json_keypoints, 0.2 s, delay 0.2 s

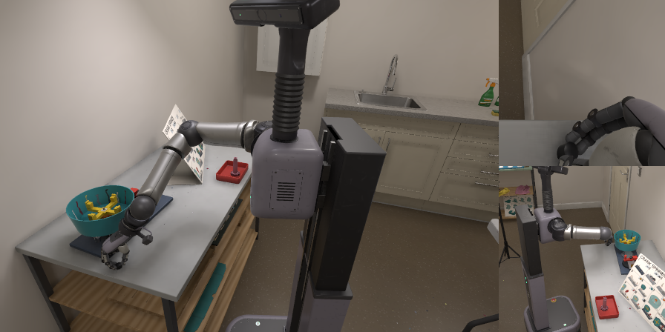R 524 33 17, 0 0 -100, 90 43 0, 11, tips 13 27 104, 20 51 105, 5 50 105, -8 34 49. Base. Camera 136 623 688, 0 -88 -47, -100 -1 3
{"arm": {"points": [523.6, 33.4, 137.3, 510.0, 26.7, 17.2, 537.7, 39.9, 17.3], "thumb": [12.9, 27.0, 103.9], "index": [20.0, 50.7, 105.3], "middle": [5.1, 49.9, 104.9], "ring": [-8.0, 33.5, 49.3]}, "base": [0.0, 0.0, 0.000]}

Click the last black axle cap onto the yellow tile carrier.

{"arm": {"points": [524.8, 31.5, 222.9, 516.1, 27.2, 102.8, 534.1, 35.8, 102.9], "thumb": [13.8, 39.6, 99.6], "index": [18.7, 43.9, 103.1], "middle": [4.4, 43.4, 102.3], "ring": [-8.0, 34.6, 47.6]}, "base": [0.2, -0.1, 0.000]}
